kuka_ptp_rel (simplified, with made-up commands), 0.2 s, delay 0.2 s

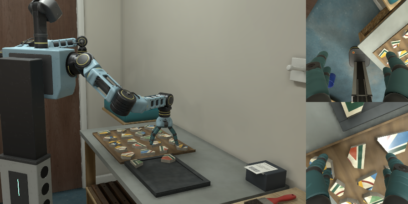R joints -38 50 36 99 -121 87 51, 278 -557 63, 0 0 -100, -42 91 0, 112, tips 19 -66 131, 19 66 131, -19 66 131, -19 -66 131. L joints 100 20 -87 79 -82 97 -30, 512 54 327, 0 0 -100, 0 -100 0, 112, tips 19 66 131, 19 -66 131, -19 -66 131, -19 66 131. Torso joints 831. Base. Camera -1296 -1051 636, 92 33 -22, 34 -94 2

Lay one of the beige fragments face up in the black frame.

R: PTP_REL {A1 -0.01, A2 -0.14, A3 -0.25, A4 -0.25, A5 -0.13, A6 -0.38, A7 -0.17}
R: GRIP(91.6)
R: SET_thumb({thumb_x 0.0, thumb_y 7.1, thumb_z 0.2})
R: SET_index({index_x 0.0, index_y -7.3, index_z 0.1})
R: SET_middle({middle_x 0.0, middle_y -7.3, middle_z 0.1})
R: SET_ring({ring_x 0.0, ring_y 7.3, ring_z 0.1})
L: PTP_REL {A1 0.00, A2 -0.02, A3 -0.01, A4 -0.05, A5 0.00, A6 0.00, A7 -0.03}
